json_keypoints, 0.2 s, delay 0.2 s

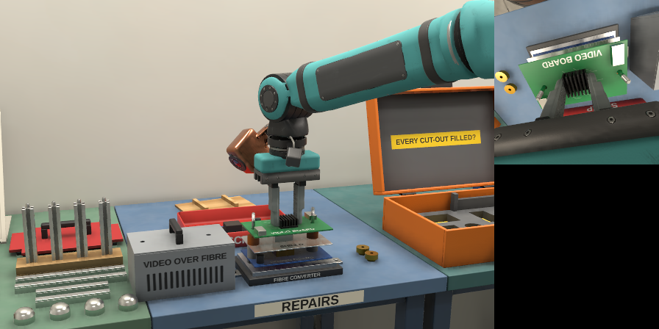R 578 108 100, -1 0 -100, 17 99 0, 33. Camera -357 670 454, 87 -45 -23, -46 -89 0
{"arm": {"points": [579.3, 107.9, 219.7, 573.8, 81.7, 99.8, 582.9, 134.2, 99.7]}}

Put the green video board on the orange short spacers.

{"arm": {"points": [577.2, 107.5, 210.1, 571.6, 74.4, 90.0, 583.2, 141.2, 90.1]}}
